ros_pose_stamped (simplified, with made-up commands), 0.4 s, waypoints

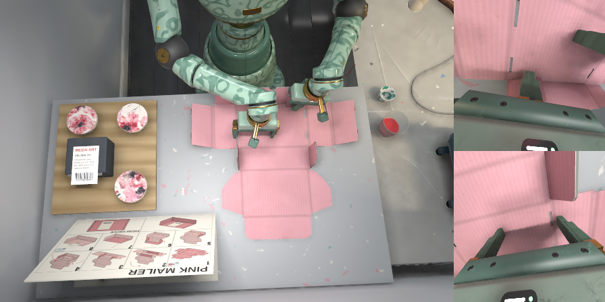R 505 -59 19, 9 -7 -99, -15 -99 5, 107. L 441 91 26, -4 -24 -97, -16 -96 24, 0. Base. Camera 820 -189 1086, -25 3 -97, 18 98 -1
right_pose: {position: {x: 0.5054, y: -0.0587, z: 0.0185}, orientation: {x: 0.996, y: -0.075, z: 0.048, w: 0.030}}
right_gripper: {position: 0.1074}
left_pose: {position: {x: 0.4410, y: 0.0909, z: 0.0259}, orientation: {x: 0.989, y: -0.081, z: -0.008, w: 0.121}}
left_gripper: {position: 0.0000}
base: {forward: 0.0000, left: 0.0000, turn_left: 0.000}

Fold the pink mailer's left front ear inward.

right_pose: {position: {x: 0.5038, y: -0.0600, z: 0.0129}, orientation: {x: 0.996, y: -0.073, z: 0.045, w: 0.040}}
right_gripper: {position: 0.1077}
left_pose: {position: {x: 0.4306, y: 0.0868, z: 0.0262}, orientation: {x: 0.989, y: -0.081, z: -0.014, w: 0.121}}
left_gripper: {position: 0.0003}
base: {forward: 0.0001, left: 0.0000, turn_left: 0.000}
